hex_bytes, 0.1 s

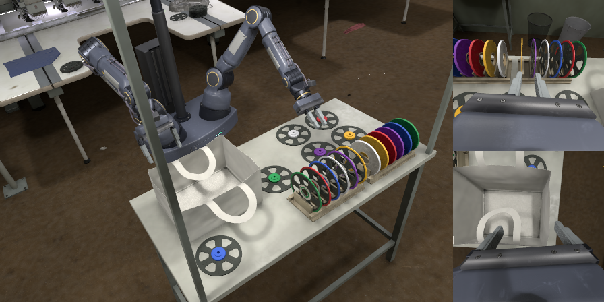R -310 782 975, 24 93 -29, -76 0 -65, 110. L 278 865 1166, 39 55 -74, -89 0 -47, 26. Base. Camera 1051, -7 63 77, 99 11 0

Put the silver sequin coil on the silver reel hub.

8008008008008008000007A072F8BA8248797F2C34800800800
